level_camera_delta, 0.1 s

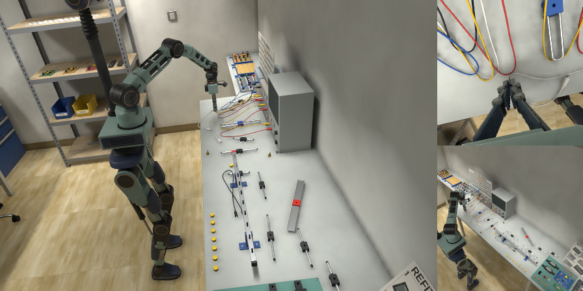R -119 926 1866, -1 100 -1, 7 -1 -100, 2. Base. Camera 994, -6 55 84, 99 10 0

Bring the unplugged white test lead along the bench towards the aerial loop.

R500518515501500500524 B500500500
